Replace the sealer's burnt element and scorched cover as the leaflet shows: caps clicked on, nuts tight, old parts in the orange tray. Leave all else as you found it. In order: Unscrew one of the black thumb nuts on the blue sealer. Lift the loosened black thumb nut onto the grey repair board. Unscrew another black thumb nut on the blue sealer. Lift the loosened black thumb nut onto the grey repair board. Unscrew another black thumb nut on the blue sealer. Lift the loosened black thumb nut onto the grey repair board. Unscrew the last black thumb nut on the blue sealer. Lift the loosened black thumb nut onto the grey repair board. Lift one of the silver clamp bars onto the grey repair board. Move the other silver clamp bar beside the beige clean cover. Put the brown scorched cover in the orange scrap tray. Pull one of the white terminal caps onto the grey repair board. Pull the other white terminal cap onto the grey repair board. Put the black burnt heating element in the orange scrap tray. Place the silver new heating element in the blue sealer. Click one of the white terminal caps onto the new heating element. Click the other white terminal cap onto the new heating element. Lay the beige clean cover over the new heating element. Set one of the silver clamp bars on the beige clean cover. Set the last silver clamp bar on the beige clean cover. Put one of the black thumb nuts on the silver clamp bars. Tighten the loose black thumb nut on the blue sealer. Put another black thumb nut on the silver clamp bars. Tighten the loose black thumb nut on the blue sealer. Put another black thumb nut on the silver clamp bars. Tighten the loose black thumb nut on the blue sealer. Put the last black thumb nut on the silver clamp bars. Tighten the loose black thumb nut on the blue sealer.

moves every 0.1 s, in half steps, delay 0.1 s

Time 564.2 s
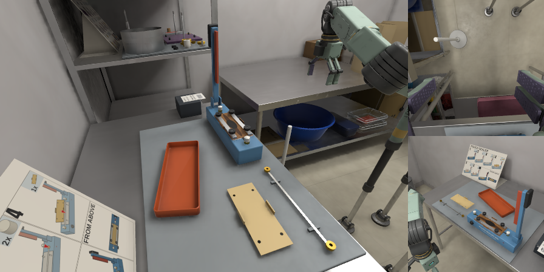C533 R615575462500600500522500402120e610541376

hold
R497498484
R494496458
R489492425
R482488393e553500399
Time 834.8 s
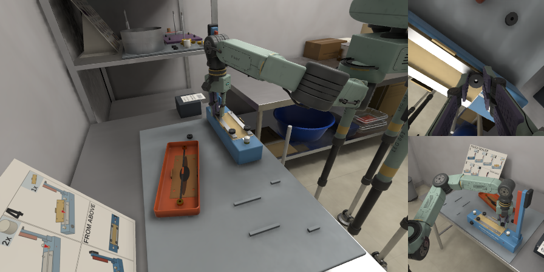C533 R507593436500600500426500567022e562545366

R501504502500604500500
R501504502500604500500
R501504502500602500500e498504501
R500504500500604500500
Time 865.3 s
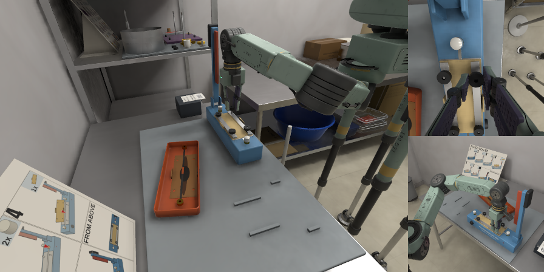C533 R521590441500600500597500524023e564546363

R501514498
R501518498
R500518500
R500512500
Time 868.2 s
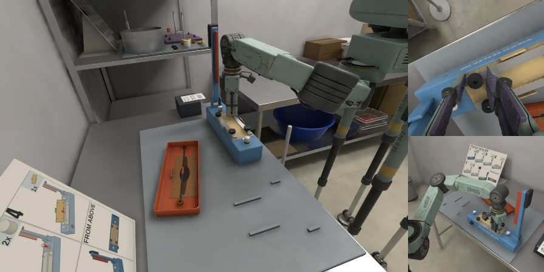C533 R521594440500600500496500400035e565544363

R500498500500398500500e506488500
R500498500500398500500e497512497
R498500501500400500500e498508499
R500500500500400500500e498506499
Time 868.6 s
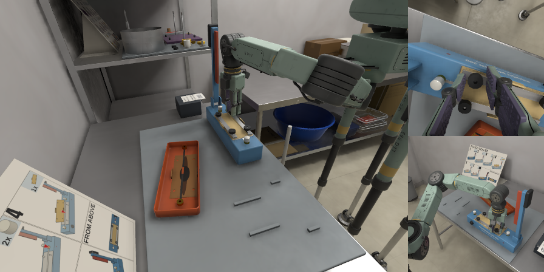C533 R521594441500600500567500425035e566542363

R500500500500398500500
R500502500500398500500e499502498
R500500500500404500466e501502498
R500500500500438500500
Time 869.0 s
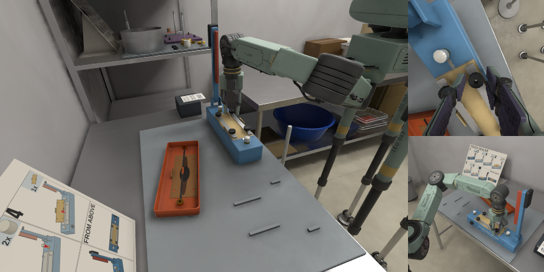C533 R521594440500600500600500491035e566541363

R500500500500482500500
R500500500500536500500
R500500500500580500500
R502500499500600500500
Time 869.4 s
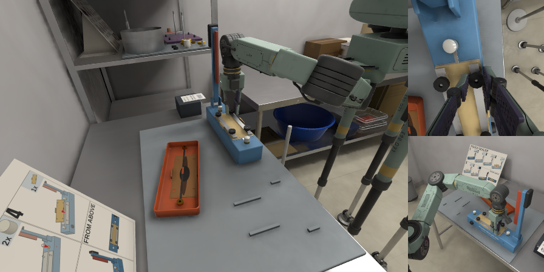C533 R521594440500600500600500507023e566542363

R502500499500602500500
R502500499500602500500
R502500499500604500500e498510499
R502500499500604500500e501502498
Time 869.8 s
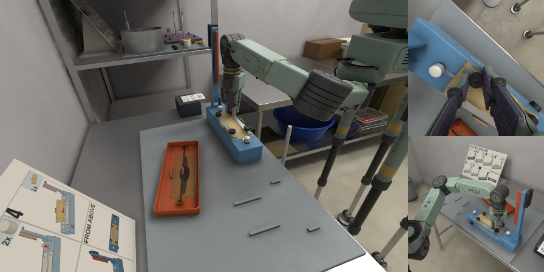C533 R521594441500600500578500437022e563550363

R502500499500602500500e498508499
R502500499500604500500e501500498
R501500498500604500500
R501500498500606500500e506492498
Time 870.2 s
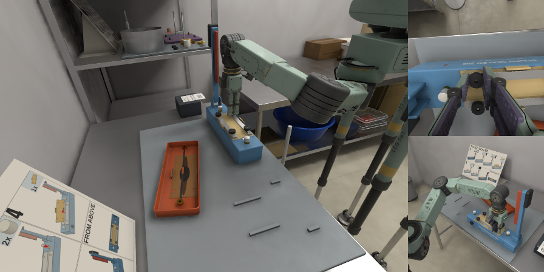C533 R521594441500600500514500401022e562550363

R501500498500604500500e504494499
R501500498500602500500
R501500498500588500512
R501500498500520500500
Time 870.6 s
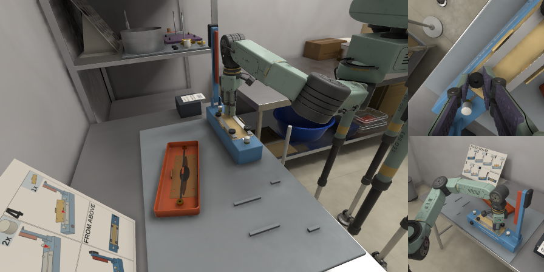C533 R521594441500600500441500419022e562552362

R499500498500442500500
R500498500500404500500
R500500500499396498500
R499500498500396500500e517458501
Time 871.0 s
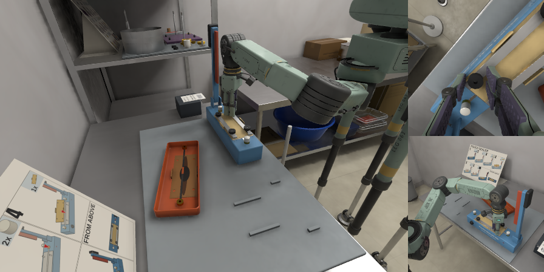C533 R521594441500600500459500409035e563550362

R499500498500396500500
R500498500500400500500
R501500502500400500500e504492501
R500500500500396500500
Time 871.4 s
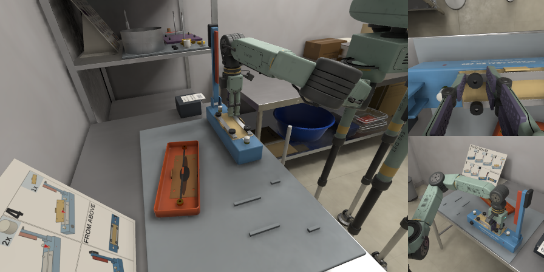C533 R521594440500600500533500406035e566542363

R500500500502396499500e499506498
R500498500500396500500e501500498
R500500500500398500500e497510497
R500500500500398500500e502498499
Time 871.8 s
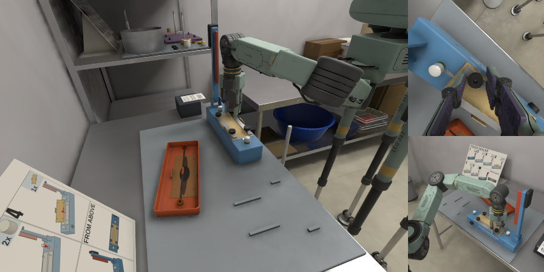C533 R521594441500600500589500455035e566542363

R500500500500402500466e502496499
R500500500500438500500
R500500500500482500500
R500500500500536500500
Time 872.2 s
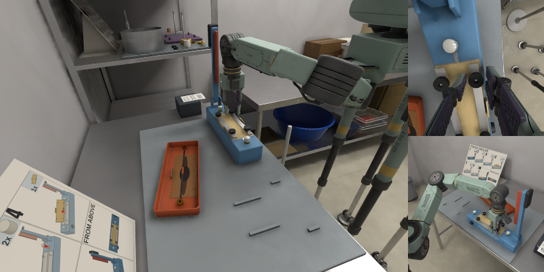C533 R521594441500600500598500517031e567541363

R502500499500580500500
R502500499500600500500
R502500499500606500500
R502500499500604500500
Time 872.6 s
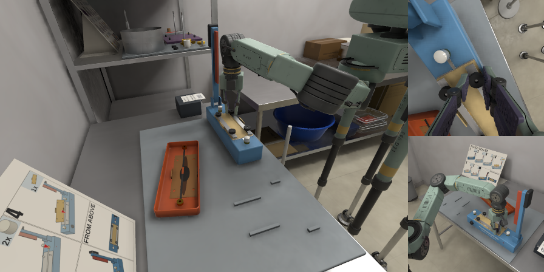C533 R521594441500600500596500472023e564546362

R502500499500606500500e496512499
R502500499500606500500
R502500499500606500500e502498499
R501500498500604500500e504490501
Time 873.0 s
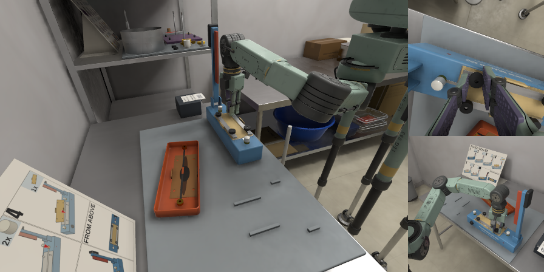C533 R521594441500600500550500413022e562551363

R501500498500604500500e502498499
R501500498500604500500e504494499
R501500498500606500500
R501500498500604500500
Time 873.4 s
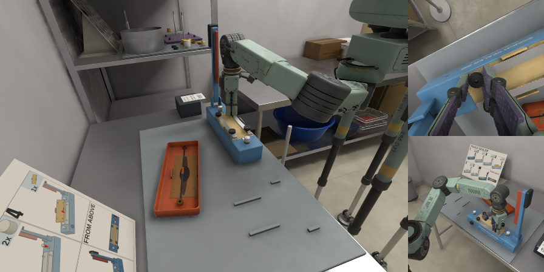C533 R521594441500600500475500403022e563550363

R501500498500600500500
R501500496500564500500
hold
hold
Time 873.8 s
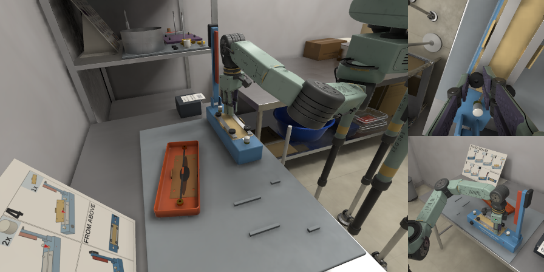C533 R521594441500600500423500437022e561555363

hold
R499500496500460500512
R499500496500416500500
R499500496500398500500e518458497
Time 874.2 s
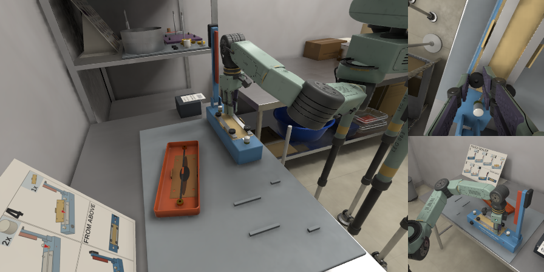C533 R521594441500600500428500430022e561554363

R500500500500396500500
R500498500500396500500
R500498500500398500500
R500500500500398500500
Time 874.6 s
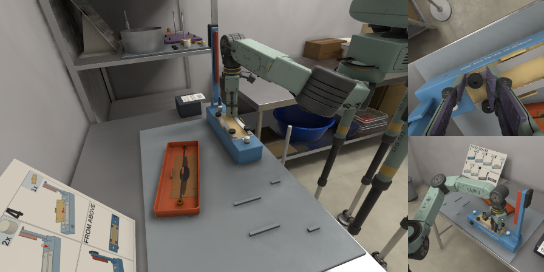C533 R521594441500600500497500400034e565546362

R500500500500398500500e506488500
R500500500500398500500
R500500500500396500500e502500499
R500500500500398500500e499504498
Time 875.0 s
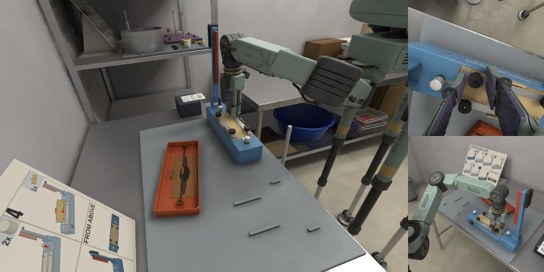C533 R521594440500600500566500425034e566541363

R500500500500398500500e497510497
R500500500500398500500e499502498
R500500500500402500466
R500500500500438500500e504492501
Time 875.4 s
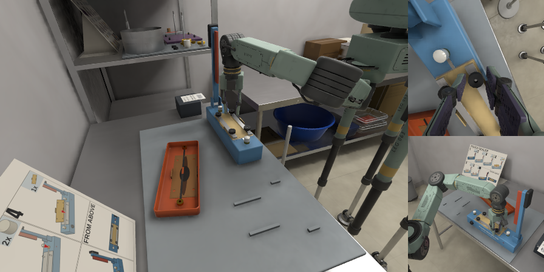C533 R521594440500600500600500491034e566542363

R500498500500482500500e497512497
R500500500500536500500
R502500499500580500500
R502500499500600500500
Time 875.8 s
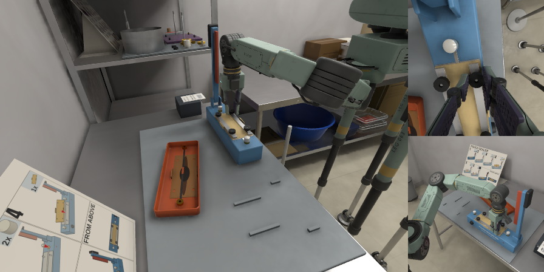C533 R521594440500600500600500499023e565545363

R502500499500604500500
R502500499500604500500e487530500
R502500499500604500500e494516500
R502500499500606500500e504494499
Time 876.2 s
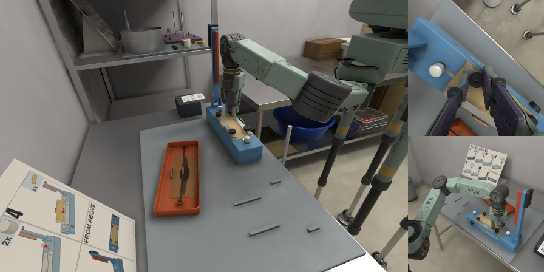C533 R521594441500600500579500438022e562551363

R502500499500604500500e503498497
R502500499500604500500e503496497
R501500498500604500500e503496497
R501500498500602500500
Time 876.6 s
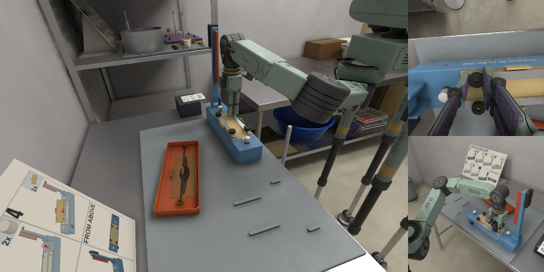C533 R521594441500600500513500401022e563550363

R501500498500604500500e503500497
R501500498500606500500e502498499
R501500498500590500512
R501500496500518500500
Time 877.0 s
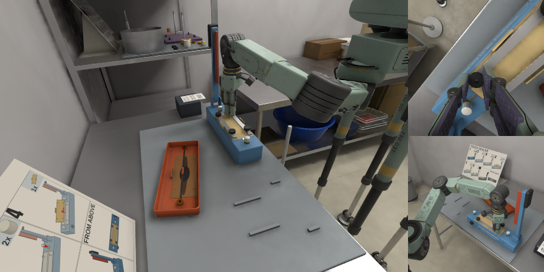C533 R521594441500600500441500419022e562551363

R499500498500444500500
R500498500500406500500
R500500500500396500500
R500500500500398500500e518458503
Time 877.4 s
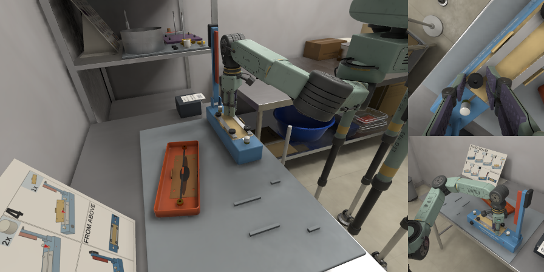C533 R521594441500600500460500409034e564548362

R500500500500400500500
R500498500502396499500e506488500
R500500500502394499500
R500500500500398500500e500498500
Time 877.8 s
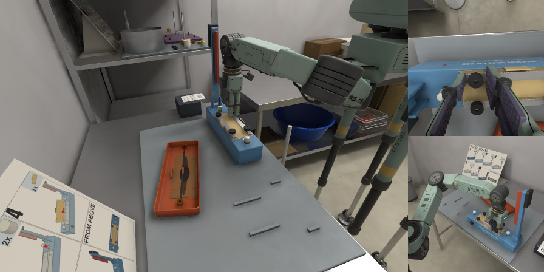C533 R521594441500600500534500406034e566542363

R500500500500398500500e500500500
R500500500500396500500e498508499
R499500498500398500500e500502500
R500500500500396500500e502494501
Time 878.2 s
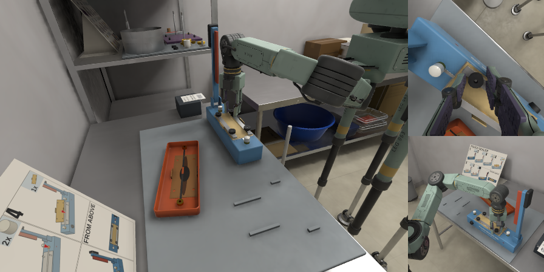C533 R521594440500600500589500455034e566542363

R500500500500402500466e498502501
R500500500500438500500
R500500500500482500500
R500500500500538500500
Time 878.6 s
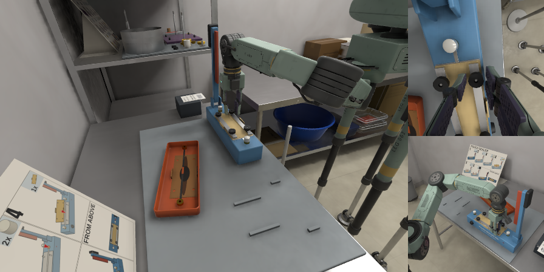C533 R521594440500600500598500518030e566542363

R500500500500580500500
R500500500500598500500
R500500500500604500500
R502500499500604500500
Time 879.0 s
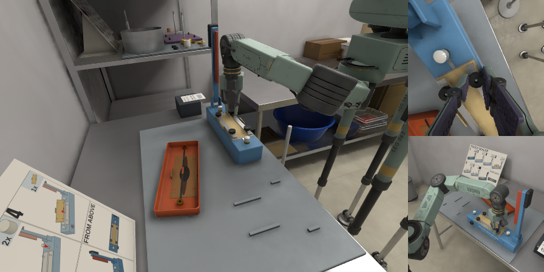C533 R521594440500600500596500472022e564547362

R502500499500604500500e498506501
R502500499500604500500
R502500499500606500500e504492499
R502498499500604500500e502496499
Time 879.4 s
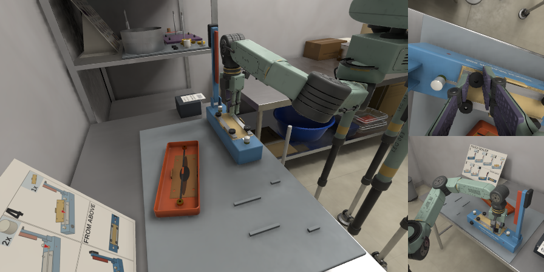C533 R521594441500600500550500413022e562551363

R502498499500604500500e499504498
R501498498500604500500e502498499
R501498498500602500500
R501498498500602500500
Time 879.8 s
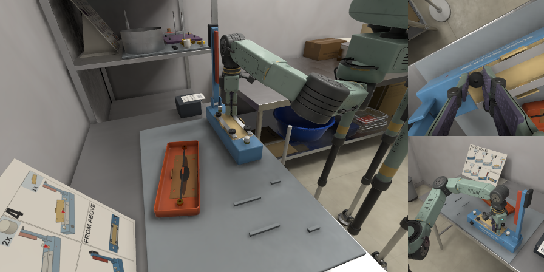C533 R521594441500600500466500406022e562551363

R501498498500596500500
R501498498500562500500
R501498498500522500500
hold
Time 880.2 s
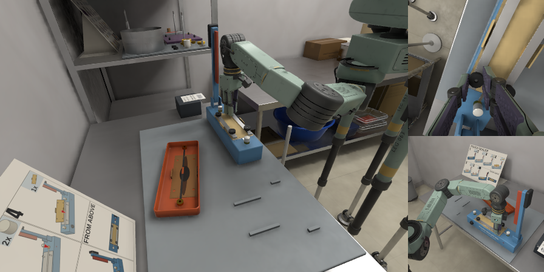C533 R521594441500600500422500437022e560556363

hold
R501498496500458500512e510478497
R501498496500416500500
R501498498500396500500
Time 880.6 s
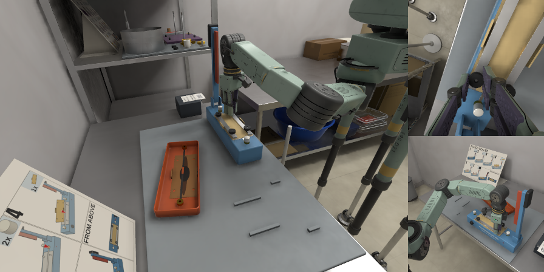C533 R521594441500600500428500430024e561555363

R501500502500396500500
R498500501500396500500
R500500500500396500500
R500500500502398499500e520458503
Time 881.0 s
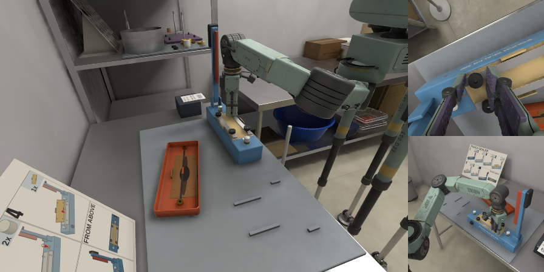C533 R521594441500600500497500400034e564547363

R500500500502398499500e513476500
R499498498500398500500e502494501
R500500500500398500500e498506499
R500500500500396500500e500500500
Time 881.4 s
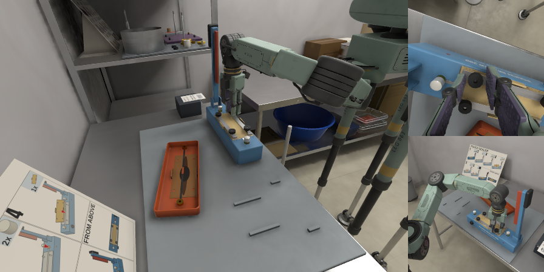C533 R521594440500600500566500424034e566542363

R500500500500398500500e502494501
R500498500500398500500e500502500
R500498500500404500466
R500500500500438500500
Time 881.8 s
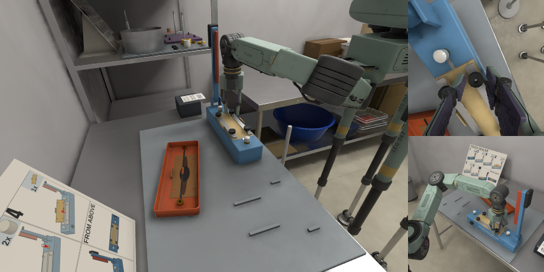C533 R521593440500600500600500491034e566542363

R500500500500482500500
R500500500500536500500
R500500500500580500500
R500500500500600500500
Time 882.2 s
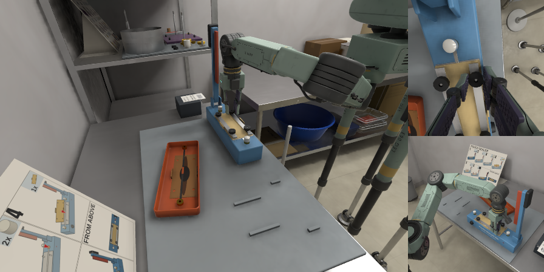C533 R521593440500600500600500507024e567541363

R500500500500604500500
R500500500500604500500
R500500500500602500500e493518498
R502500499500602500500e499502498
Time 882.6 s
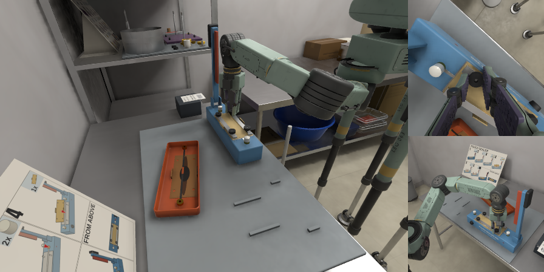C533 R521593441500600500578500437023e563549363

R502500499500604500500
R502498499500604500500e502498499
R502498499500602500500e502498499
R502498499500604500500e504494499
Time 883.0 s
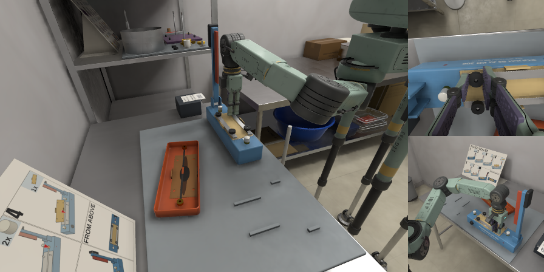C533 R521593441500600500514500401023e562550363

R501498498500602500500e502496499
R501498498500602500500
R501498498500590500511
R501498498500520500500
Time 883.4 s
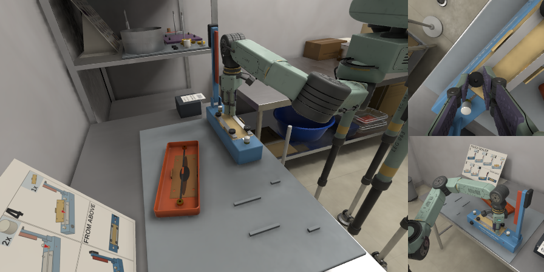C533 R521593441500600500441500419023e562551362

R500498500500442500500
R500500500500404500500e515460502
R500500500500398500500
R500500500500398500500
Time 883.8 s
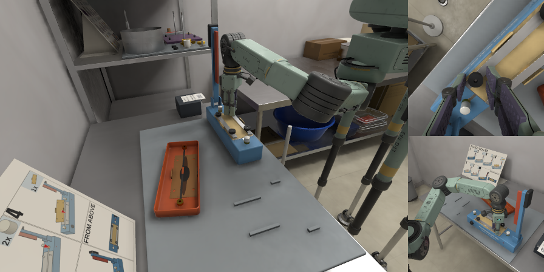C533 R521593440500600500469500405034e564547362

R500500500502398499500
R500500500502398499500e511480501
R500498500500400500500e504492501
R500500500500398500500e502492501
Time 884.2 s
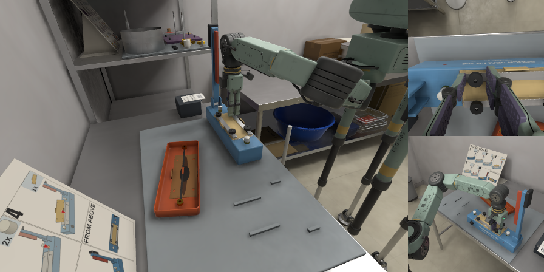C533 R521593440500600500534500406034e566542363

R500500500500396500500e500498500
R500500500500398500500e500500500
R500500500500398500500e498508499
R500500500500398500500
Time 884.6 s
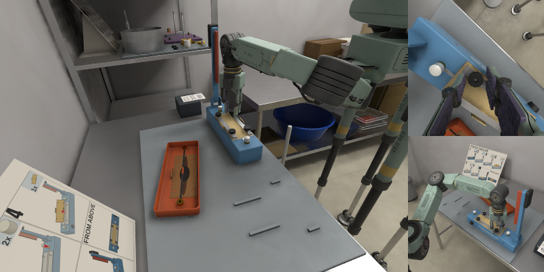C533 R521593441500600500589500455034e566541363

R500500500500402500466e499504498
R500498500500436500500e495512497
R500500500500480500500
R500500500500536500500
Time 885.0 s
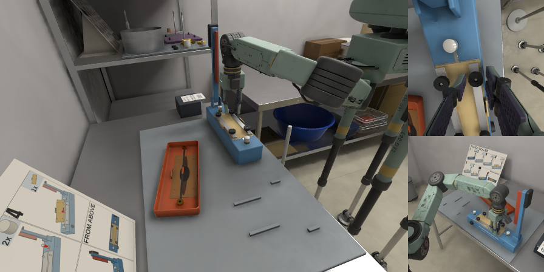C533 R521593441500600500598500519027e566543363

R500500500500582500500
R500500500500602500500
R502500499500602500500
R502500499500604500500e496512499
